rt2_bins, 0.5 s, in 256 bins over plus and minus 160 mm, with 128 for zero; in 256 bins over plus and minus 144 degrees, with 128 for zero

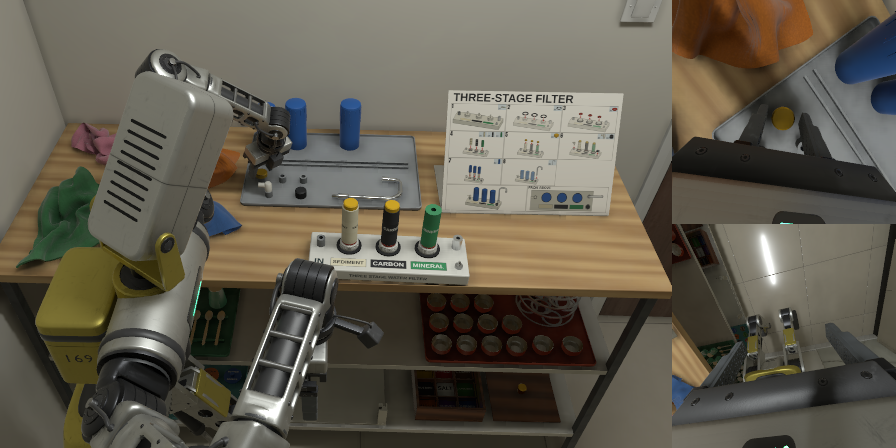R 309 -143 1112, 0 0 -100, 0 -100 0, 110. L 142 621 890, -27 31 -91, 76 66 0, 44. Base. Camera 343 -675 1938, 0 72 -69, 100 1 1

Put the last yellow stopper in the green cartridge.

0 128 128 128 128 128 128 0 128 128 127 128 128 128 208 128 128 128
